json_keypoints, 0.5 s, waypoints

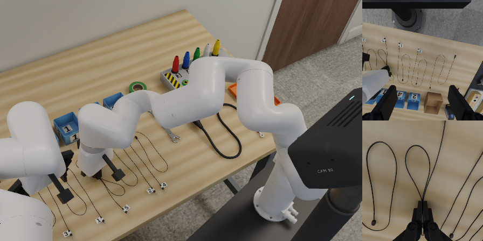R 481 41 25, 0 0 -100, -9 100 0, 2. L 421 232 231, 0 0 -100, 0 100 0, 89. Camera -112 459 1193, 38 -50 -78, -71 -70 11
{"right": {"points": [481.0, 40.5, 144.7, 482.4, 30.2, 24.6, 480.4, 51.8, 24.7]}, "left": {"points": [421.1, 232.1, 350.5, 421.2, 286.6, 230.5, 421.1, 177.6, 230.5]}}

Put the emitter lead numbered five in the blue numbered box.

{"right": {"points": [478.0, 42.6, 168.5, 478.9, 31.1, 48.5, 476.7, 55.1, 48.6]}, "left": {"points": [421.3, 232.2, 350.4, 421.3, 286.7, 230.4, 421.3, 177.7, 230.4]}}
